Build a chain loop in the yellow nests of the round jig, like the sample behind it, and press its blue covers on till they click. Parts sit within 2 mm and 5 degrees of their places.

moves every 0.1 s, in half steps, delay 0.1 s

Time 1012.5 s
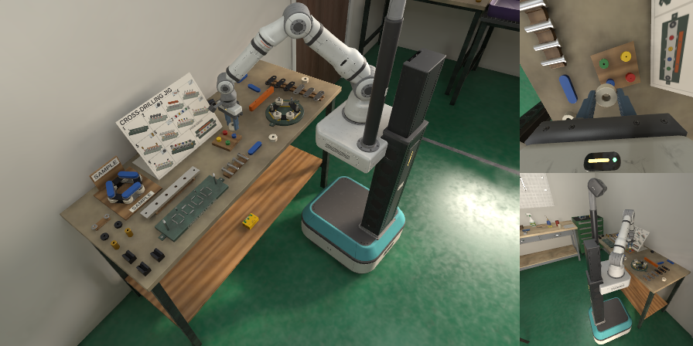C548 R451762559499600500427500569038e524642560

R578502583
R578502583
R577502584
R579502583
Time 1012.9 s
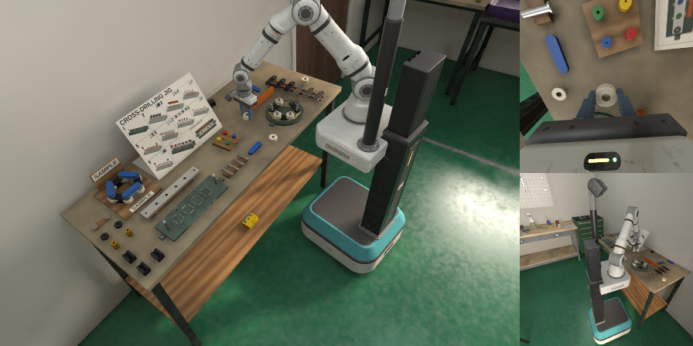C548 R467762576499600500427500569038e532635568

R579502583
R576502582
R569502576
R563502567
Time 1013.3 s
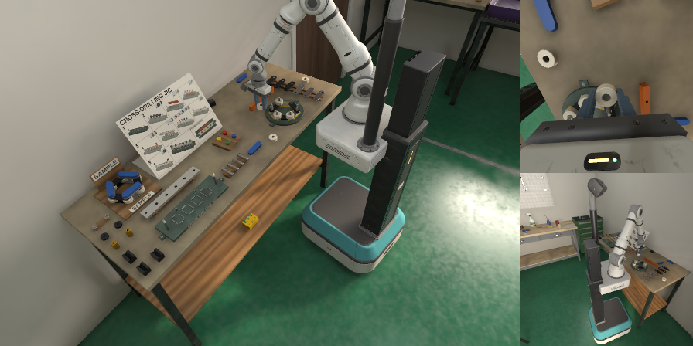C548 R483763593499600499427500569038e540631576

R547500550
R531500533
R513504515
R505508504
